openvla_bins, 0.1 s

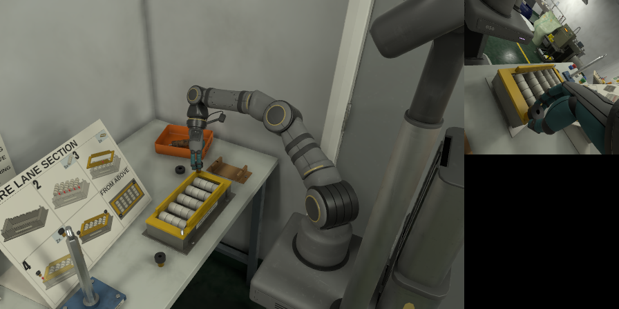R -111 31 1214, -2 81 58, -14 57 -81, 24, tips 12 19 105, 21 56 106, 5 55 106. Base. Camera 1582, 3 -81 -58

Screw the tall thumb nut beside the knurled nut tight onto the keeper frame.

129 128 128 127 159 150 24 129 137 125 127 124 126 128 124 126 128 128 128
